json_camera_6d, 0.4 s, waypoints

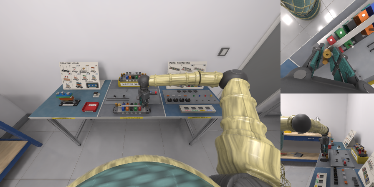R 28 86 793, 0 74 67, -58 -55 60, 28. Head -10 42. Camera 677, 0 -74 -67
{"arm": {"position": [0.028, 0.086, 0.793], "rotation": [-0.817, 0.388, -0.426, -0.577, -0.551, 0.603], "gripper": 0.028}, "head": [-0.169, 0.733]}

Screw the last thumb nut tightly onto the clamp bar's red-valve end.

{"arm": {"position": [0.028, 0.086, 0.793], "rotation": [-0.132, 0.668, -0.732, -0.991, -0.091, 0.096], "gripper": 0.028}, "head": [-0.169, 0.733]}
